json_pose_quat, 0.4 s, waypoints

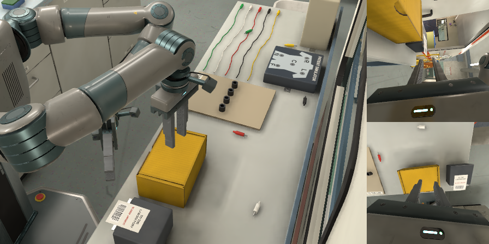R 649 -52 212, 0 0 -100, -34 -94 0, 40. L 482 -118 100, 38 -91 -13, 8 -11 99, 30. Base. Camera 849 -760 956, -18 71 -69, 97 24 0
{"right": {"position": [0.649, -0.052, 0.212], "rotation": [0.000, 0.985, -0.173, -0.001], "gripper": 0.040}, "left": {"position": [0.482, -0.118, 0.100], "rotation": [0.648, 0.736, 0.159, 0.120], "gripper": 0.030}, "base": [0.000, 0.000, 0.000]}

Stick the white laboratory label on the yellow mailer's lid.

{"right": {"rotation": [0.001, 0.985, -0.173, -0.001]}, "left": {"position": [0.483, -0.179, 0.077], "rotation": [0.643, 0.740, 0.151, 0.129]}}
